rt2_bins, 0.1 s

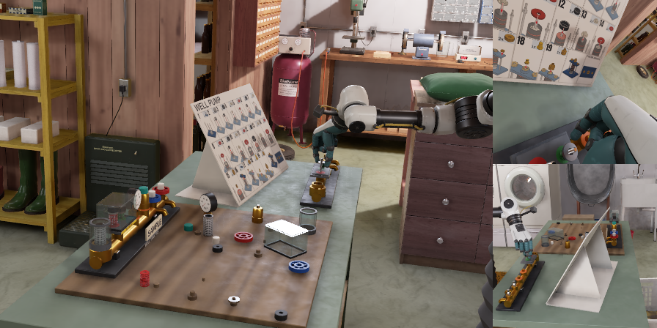R 399 -657 983, 1 0 -100, 38 -93 0, 19, tips 15 23 125, 15 70 125, 6 43 73, -10 40 63, -21 39 58. Base. Camera 795 1098 1482, -9 -96 -28, -100 8 4

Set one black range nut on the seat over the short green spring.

0 130 130 138 128 128 132 205 128 128 128 128 128 128 128 128 128 128 128 129 128 128 128 128 128 128
